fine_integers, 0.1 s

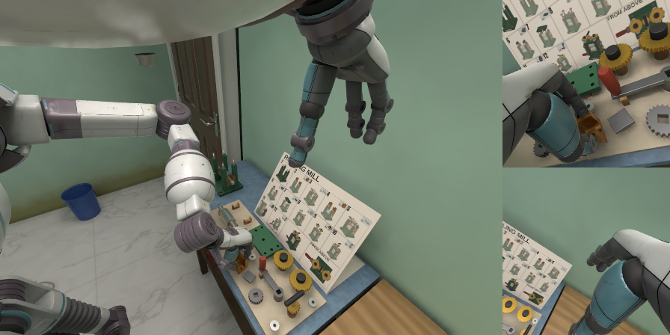R 580 -381 564, 0 0 -100, 100 0 0, 119, tips 21 -14 152, 30 130 154, 6 130 155. L 522 -167 52, 1 0 -100, -98 -22 0, 15, tips 21 -33 153, 24 -82 155, 9 -55 85. Camera 311 -566 721, 46 70 -56, 83 -55 -1
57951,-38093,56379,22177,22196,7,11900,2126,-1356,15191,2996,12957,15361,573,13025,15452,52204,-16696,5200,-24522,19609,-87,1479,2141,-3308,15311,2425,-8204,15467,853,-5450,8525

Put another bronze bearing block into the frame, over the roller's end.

57943,-38117,56365,22179,22197,6,11900,2124,-1353,15192,2996,12954,15362,572,13023,15453,52199,-16701,7000,-24520,19615,-78,8,2463,-6008,14501,2785,-5471,14555,853,-5450,8238
